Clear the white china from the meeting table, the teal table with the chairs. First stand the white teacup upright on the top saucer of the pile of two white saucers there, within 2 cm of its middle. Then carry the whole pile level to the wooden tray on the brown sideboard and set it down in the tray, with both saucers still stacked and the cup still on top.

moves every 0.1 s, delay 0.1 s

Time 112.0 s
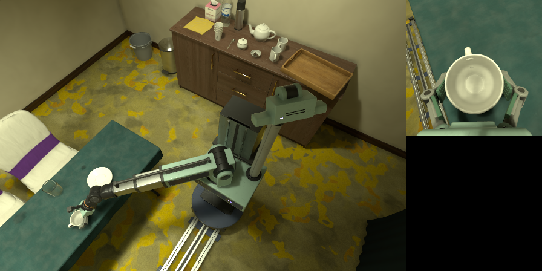C557 R325846336440570462446500584086e383803364

R500479500500500500490
R500470500
R500467500
R500474500
hold
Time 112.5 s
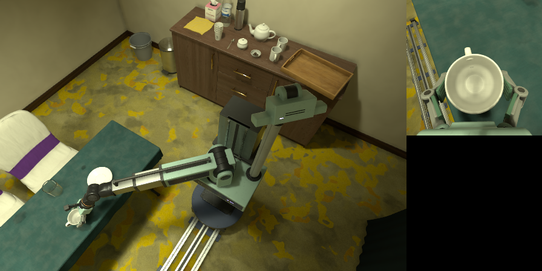C557 R325836336440571462446500584086e383795364

hold
hold
hold
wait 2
R502500509
R504500520
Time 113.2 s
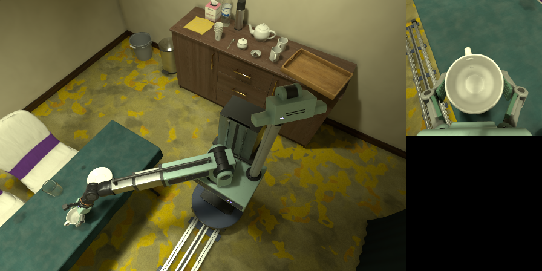C557 R325835336440570462446500584086e383793364

R508500537
R511499550
R513499561
R514499568
R514500572
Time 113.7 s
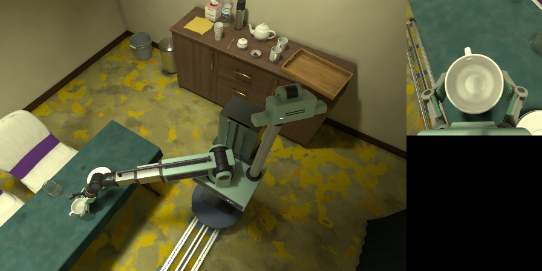C557 R329835355440570461446500584086e387793380

R515500573
R515500574
R515500573
R515501573
R514503569
